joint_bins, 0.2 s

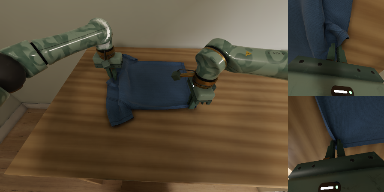R joints 110 40 -99 109 -121 100 -56, 511 -167 814, -1 0 -100, 100 6 -1, 9. L joints 101 25 -86 66 120 -108 76, 654 174 813, 1 -2 -100, -1 100 -2, 9. Torso joints 174. Base. Head 3 50. Camera 221 4 1201, 64 3 -77, 5 -100 0

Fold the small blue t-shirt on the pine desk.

128 129 128 128 128 128 127 13 128 127 127 126 128 127 128 13 128 128 128 128 128 128
